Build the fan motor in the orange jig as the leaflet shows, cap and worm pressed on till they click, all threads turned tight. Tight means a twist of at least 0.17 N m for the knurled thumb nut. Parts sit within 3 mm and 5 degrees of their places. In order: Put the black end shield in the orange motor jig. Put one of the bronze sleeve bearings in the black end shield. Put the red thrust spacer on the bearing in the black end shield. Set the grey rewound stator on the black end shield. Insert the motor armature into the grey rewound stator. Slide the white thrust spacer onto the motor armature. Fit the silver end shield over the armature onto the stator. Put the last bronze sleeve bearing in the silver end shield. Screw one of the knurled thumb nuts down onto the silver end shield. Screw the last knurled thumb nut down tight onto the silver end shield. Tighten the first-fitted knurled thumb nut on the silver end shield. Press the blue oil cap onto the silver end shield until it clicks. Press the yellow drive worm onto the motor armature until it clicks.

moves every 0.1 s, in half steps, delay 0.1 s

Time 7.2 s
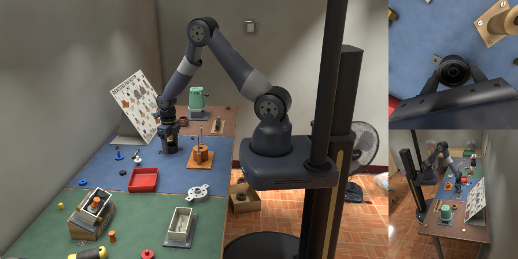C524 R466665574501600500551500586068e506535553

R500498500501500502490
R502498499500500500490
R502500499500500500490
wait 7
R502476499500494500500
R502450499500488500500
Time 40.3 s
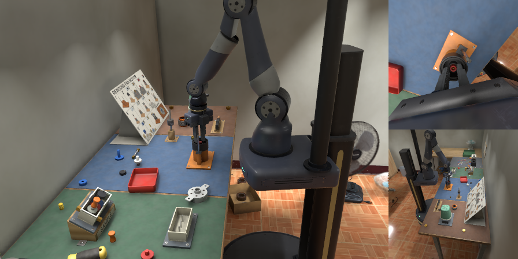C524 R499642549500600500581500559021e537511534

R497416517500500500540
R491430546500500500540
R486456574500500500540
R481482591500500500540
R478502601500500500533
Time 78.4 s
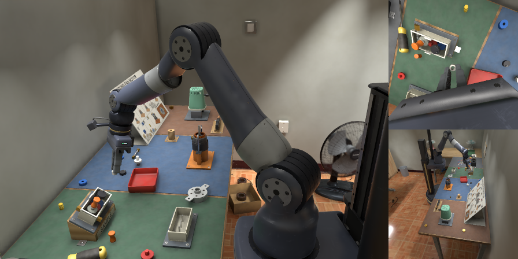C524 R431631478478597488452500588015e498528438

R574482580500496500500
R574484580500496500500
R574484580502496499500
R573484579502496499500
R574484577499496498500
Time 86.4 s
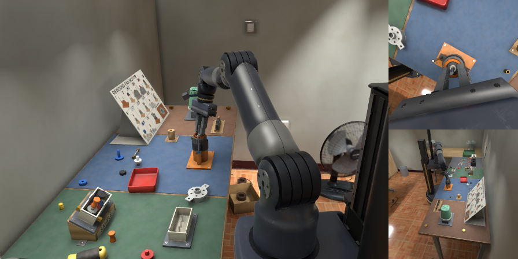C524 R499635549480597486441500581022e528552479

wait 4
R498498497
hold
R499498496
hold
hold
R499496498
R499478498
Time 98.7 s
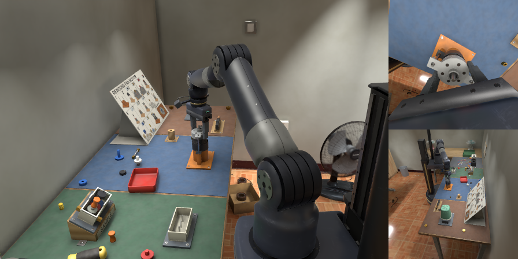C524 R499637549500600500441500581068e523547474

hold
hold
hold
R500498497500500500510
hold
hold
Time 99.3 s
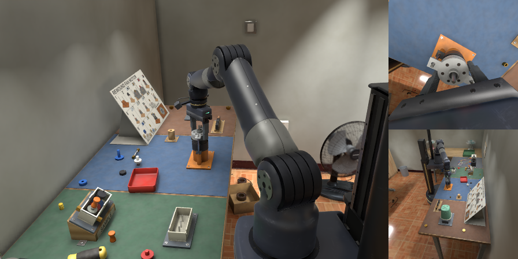C524 R499638549500600500441500581074e523547474

hold
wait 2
R500474497
R500450493502498499500
R496428473502496499500
R489422449500492500500
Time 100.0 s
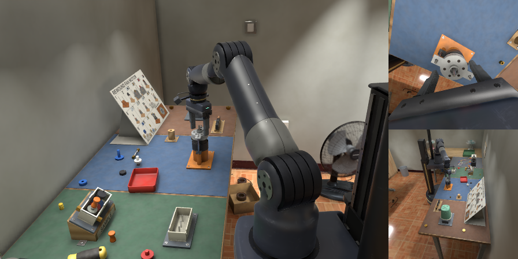C524 R499631548500600500441500580078e523545472

R484432426500488500500
R481452408500484500500
R479466397500484500500
R478478396498484501500
R478486396497482500500
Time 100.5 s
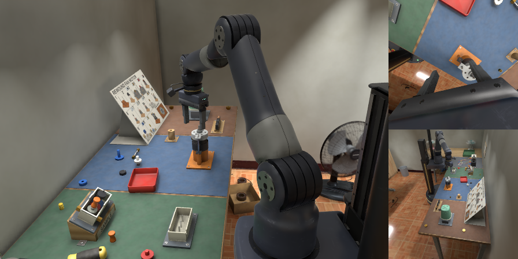C524 R494617525500600501431499572078e524526455

R478488396499482498500
R478488396500482500500
R477488394500482500500
R477490394498484501500
R478490396498484501500
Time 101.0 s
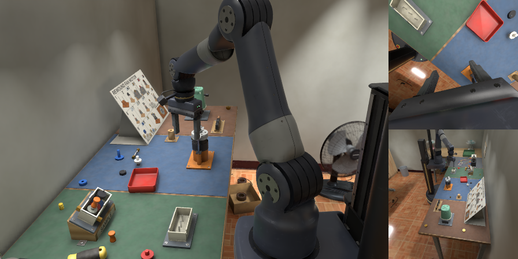C524 R487614496500600501419500559078e526514435

R479490397500482500500
R479490397499482498500
R480498406497484500500
R484508421498486501500
R488520452498492501500
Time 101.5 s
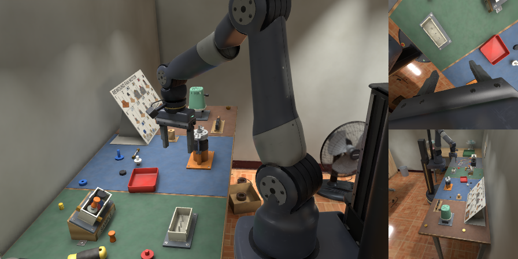C524 R482612471500600500412500547078e530508418

R495524479
R499516496
hold
hold
hold
R500500500
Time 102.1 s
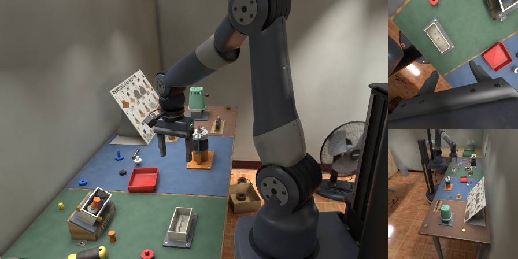C524 R480616464500600500410500544078e530508417

hold
R500502503
hold
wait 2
B500499500
B499495500
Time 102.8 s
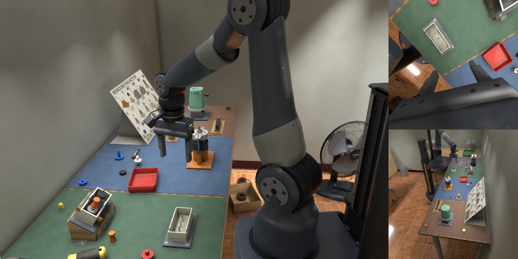C524 R480617465500600500410500544078e530508417

B498489500
B497483500
R501500502500498500500 B496478500
B495473500
R501500502500500500500 B494467500
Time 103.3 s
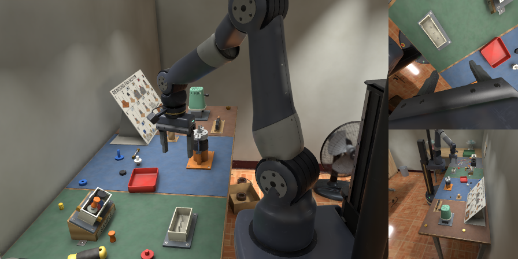C524 R481616473500600500410500543078e531508424

B493462500
B492458500
B491454499
B490450499
B489445500
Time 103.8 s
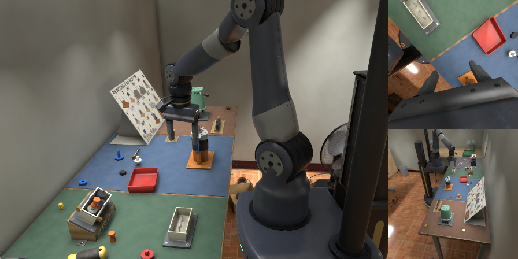C524 R485617496500600500410500543078e534508445

B489442500
B489438500
B488436500
B487434500
B487431500
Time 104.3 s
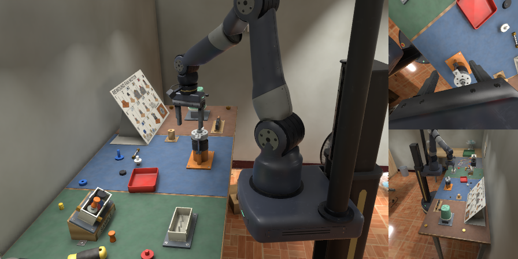C524 R491617530500600500410500543078e540508478

B487429499
B487428499
B487428500
B487429500
B486429500
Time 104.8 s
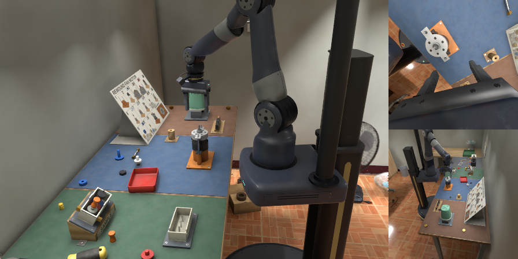C524 R497617569500600500410500544078e546508517

B486429500
B487429500
B487432499
B487434499
B488437500
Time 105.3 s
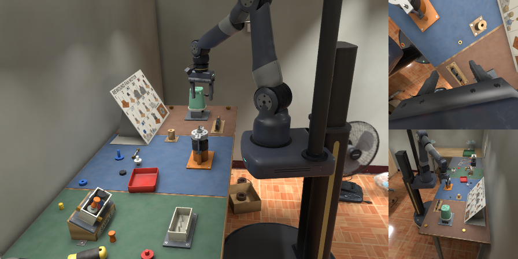C524 R504617608500600500410500544078e553508557

B489439500
B489442500
B490446500
B491450500
B492454500
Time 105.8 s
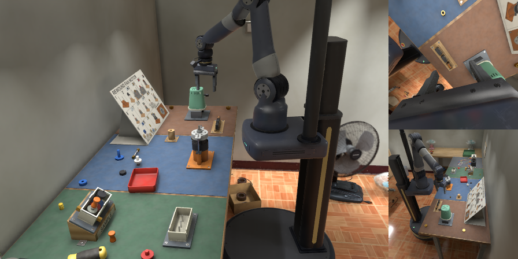C524 R510617640500600500410500544078e558508589

B492458500
B493463500
B494468499
B495474499
B496479500
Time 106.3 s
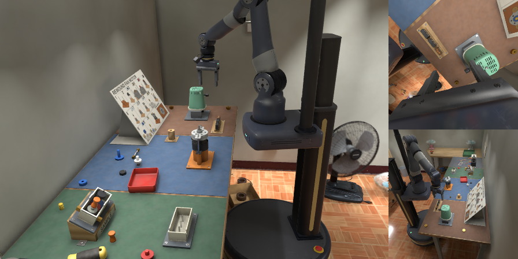C524 R513617661500600500410500544078e562508612

B497484500
B498490500
B499495500
hold
hold
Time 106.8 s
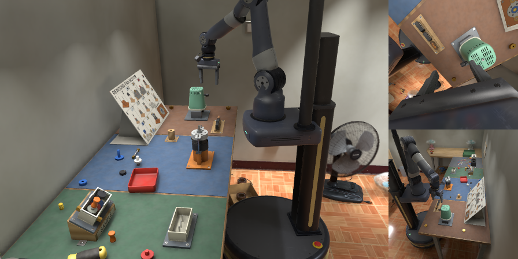C524 R514617668500600500410500544078e563508619

hold
hold
R493506480500502500472
R483514455500504500500
R475524430500510500500
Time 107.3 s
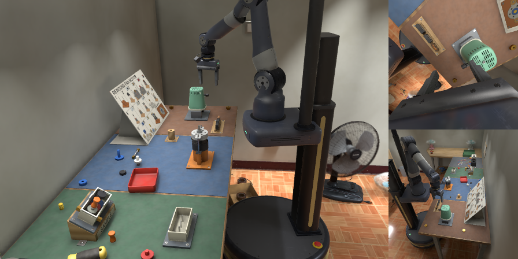C524 R513618664500600500411500545078e563508619

R469530414500516500500
R466532407498516501500
R466532407498516501500
R465532405498518501500
R465532402498518501500
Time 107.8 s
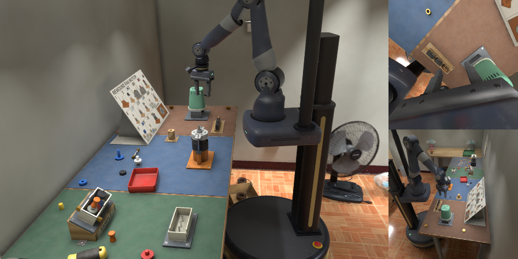C524 R505625643500600500417500555055e559508614

R465532405498518501500
R466534407498518501500
R466540407498518501500
R468544410498518501500
R469554414498518501500
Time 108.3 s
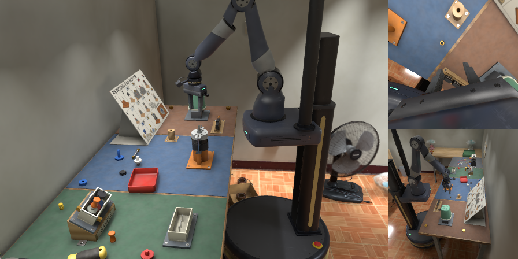C524 R495636615500600500429500570050e549511608

R471564425498518501500
R478572445498518501500
R483576463498514501500
R493560483500508500500
R499538496500504500500
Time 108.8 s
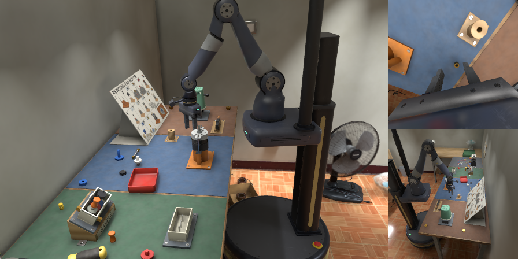C524 R489654599500600500440500580050e530520601

R500516500
R501504502
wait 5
R501498502
hold
hold
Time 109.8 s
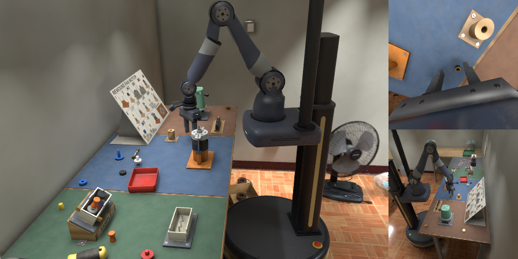C524 R489658599500600500441500581050e526523600

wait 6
R508514514500500500486
R513526525
R511528522
R506522513
R503514505
